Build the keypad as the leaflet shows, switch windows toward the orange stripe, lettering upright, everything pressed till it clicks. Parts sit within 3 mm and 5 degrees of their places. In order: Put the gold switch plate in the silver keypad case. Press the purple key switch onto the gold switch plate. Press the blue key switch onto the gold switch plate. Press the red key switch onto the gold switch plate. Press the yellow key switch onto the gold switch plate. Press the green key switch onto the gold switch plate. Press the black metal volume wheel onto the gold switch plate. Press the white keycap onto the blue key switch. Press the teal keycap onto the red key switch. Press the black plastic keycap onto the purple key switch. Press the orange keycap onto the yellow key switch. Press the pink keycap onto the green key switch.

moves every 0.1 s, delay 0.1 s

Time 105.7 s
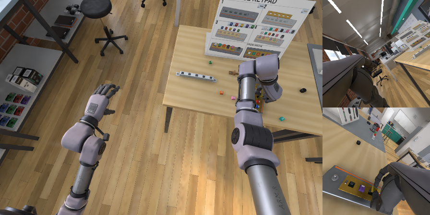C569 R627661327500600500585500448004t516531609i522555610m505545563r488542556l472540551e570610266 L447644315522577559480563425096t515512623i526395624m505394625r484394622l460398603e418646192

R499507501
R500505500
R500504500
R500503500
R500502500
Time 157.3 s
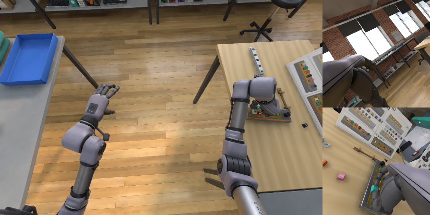C569 R618662315500600500597500475006t516530609i522556610m505545563r488543556l472540551e563631250 L447644315522577560480563425096t515512623i526395624m505394625r484394622l460398603e418646192

R498516522500511500500
R499510511
R500504503
R500501499501500500500
hold
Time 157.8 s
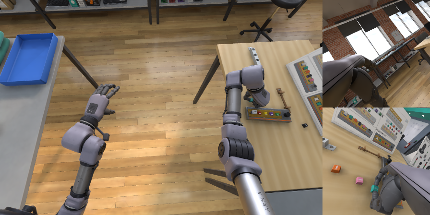C569 R617667323500600500593500463006t516530609i522556610m505545563r488543556l472540551e563625257 L447644315522577559480563425096t515512623i526395624m505394625r484394622l460398603e418646192

hold
R500504500
R500509500
R500510500
R500507500
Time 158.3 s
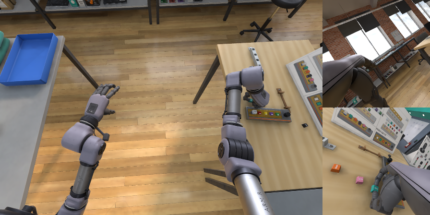C569 R617669323500600500593500463006t516530609i522556610m505545563r488543556l472540551e563625257 L447644315522577559480563425096t515512623i526395624m505394625r484394622l460398603e418646192

hold
R500501500
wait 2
Rt501505498i500495497
R500501500t501500500i500499500
Rt500499500i500501500
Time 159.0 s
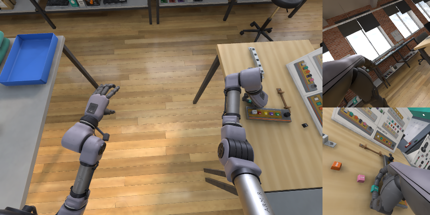C569 R617670323500600500593500463006t516530609i522556610m505545563r488543556l472540551e562625257 L447644315522577559480563425096t515512623i526395624m505394625r484394622l460398603e418646192

hold
Rt500499500i500502500
Rt500498500i500502500
Rt500495500i501506500m500500501r500500501
Rt500493500i501510499m500499505r500498505l500499504
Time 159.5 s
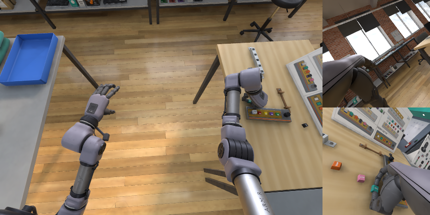C569 R617670323500600500593500463009t516528609i522559610m505545563r488543556l472540551e562626257 L447644315522577559480563425096t515512623i526395624m505394625r484394622l460398603e418646192

Rt500492499i501512499m500498507r500499505
Rt500494500m500498508r500499505l500499504
Rt500498500m500500506r500499506l500499505
Rt500501500m500500504
Rl500499504
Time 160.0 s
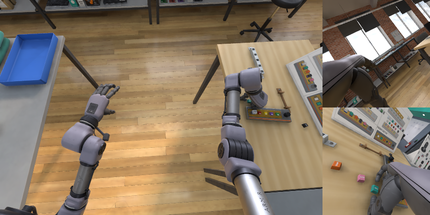C569 R617670323500600500593500463023t516519609i523572609m505543572r489540563l473538557e562626257 L447644315522577559480563425096t515512623i526395624m505394625r484394622l460398603e418646192

Rm500500501
R500499500r500500501
R500497500m500500501
R500494500
R500491500
